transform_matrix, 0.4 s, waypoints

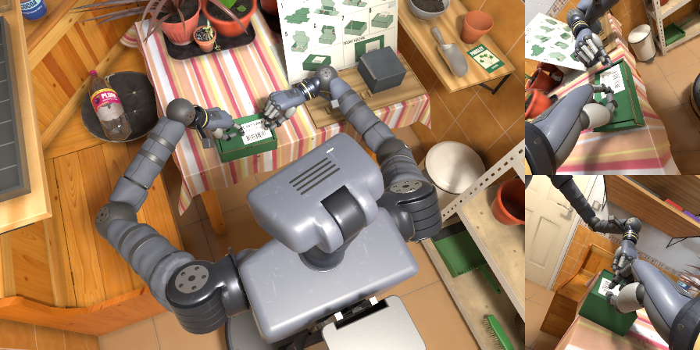R 522 -111 837, -20 60 -77, 4 79 61, 0, tips 16 40 121, 16 62 125, 6 44 74, -10 40 66, -21 39 60. L 539 41 832, -1 5 -100, -20 98 5, 0, tips 33 -78 95, 29 -108 122, 5 -41 64, -10 -37 59, -22 -38 55. Base. Camera -84 161 1880, 40 -16 -90, -38 -93 0
right matrix: -0.978 0.045 -0.203 0.522 -0.089 0.792 0.604 -0.111 0.188 0.609 -0.771 0.837; gripper: 0.000; thumb: 0.016 0.040 0.121; index: 0.016 0.062 0.125; middle: 0.006 0.044 0.074; ring: -0.010 0.040 0.066; little: -0.021 0.039 0.060
left matrix: -0.981 -0.195 -0.006 0.539 -0.196 0.979 0.051 0.041 -0.004 0.051 -0.999 0.832; gripper: 0.000; thumb: 0.033 -0.078 0.095; index: 0.029 -0.108 0.122; middle: 0.005 -0.041 0.064; ring: -0.010 -0.037 0.059; little: -0.022 -0.038 0.055
base: 0.000 0.000 0.000

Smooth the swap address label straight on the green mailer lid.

right matrix: -0.977 0.045 -0.209 0.521 -0.092 0.791 0.604 -0.109 0.193 0.610 -0.769 0.830; gripper: 0.016; thumb: 0.014 0.021 0.127; index: 0.015 0.061 0.125
left matrix: -0.980 -0.197 -0.013 0.544 -0.198 0.978 0.068 0.051 -0.001 0.069 -0.998 0.823; index: 0.028 -0.112 0.120
base: 0.000 0.000 0.001
